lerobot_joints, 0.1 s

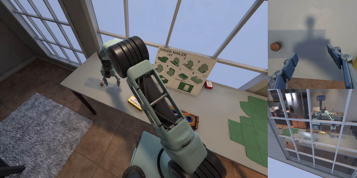R joints -61 56 -5 70 6 55 34, 359 525 80, -1 0 -100, 35 -94 0, 85. Torso joints 385. Base. Camera -14 165 710, 52 24 -82, 41 -91 0
{"j1.pos": -60.8, "j2.pos": 55.6, "j3.pos": -5.3, "j4.pos": 70.1, "j5.pos": 5.9, "j6.pos": 54.8, "j7.pos": 33.8, "grip.pos": 61, "t1.pos": 385.0, "forward.pos": 0.0, "left.pos": 0.0, "turn_left.pos": 0.0}

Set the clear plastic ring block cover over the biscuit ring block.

{"j1.pos": -60.8, "j2.pos": 55.7, "j3.pos": -5.3, "j4.pos": 70.0, "j5.pos": 5.9, "j6.pos": 54.8, "j7.pos": 33.9, "grip.pos": 61, "t1.pos": 385.0, "forward.pos": 0.0, "left.pos": 7.4, "turn_left.pos": 0.0}
